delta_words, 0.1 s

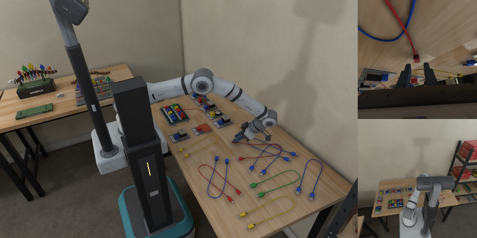R 249 874 968, -59 76 27, -42 0 -91, 27. Base. Camera 910, -4 60 80, 100 7 0

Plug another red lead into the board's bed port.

R right 1 down 15 near 1 tipaway 2 ccw 3 tipleft 3 B500500500
